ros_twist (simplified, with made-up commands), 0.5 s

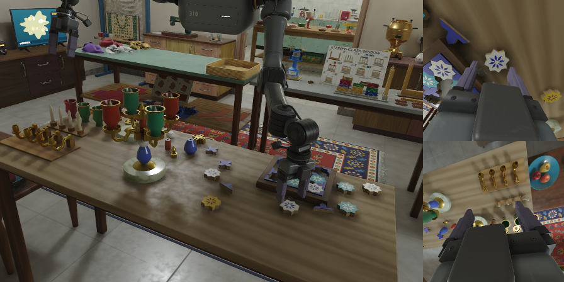R 405 -473 357, 31 -3 -95, -19 -98 -3, 94. L 525 441 49, 0 0 -100, 68 -73 0, 68. Base. Camera 1406 461 605, -86 -28 -42, -33 94 6

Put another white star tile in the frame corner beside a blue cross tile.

right_twist: {linear: {x: 0.000, y: 0.000, z: 0.000}, angular: {x: 0.00, y: 0.00, z: 0.00}}
right_gripper: {position: 0.094}
left_twist: {linear: {x: 0.017, y: 0.002, z: -0.012}, angular: {x: 0.00, y: 0.01, z: 0.00}}
left_gripper: {position: 0.068}
cmd_vel: {linear: {x: 0.000, y: 0.000}, angular: {z: 0.000}}
